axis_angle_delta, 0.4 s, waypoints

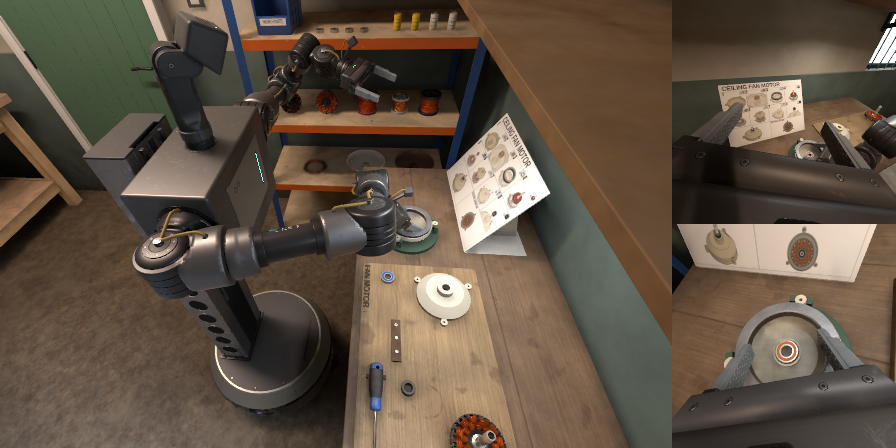R 563 176 863, 64 32 -69, 44 -90 0, 89. L 455 394 1206, 89 -40 -22, -43 -89 -13, 110. Base. Camera 421 -573 1628, -10 68 -73, 99 10 -4

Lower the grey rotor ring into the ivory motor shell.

right position: 0.0 -0.1 -0.1; rotation: 0.65 -0.76 0.02 0.1; gripper: 9.2
left position: -0.1 0.0 0.0; rotation: 0.45 -0.89 -0.03 0.1
base: 0.0 0.0 0.0
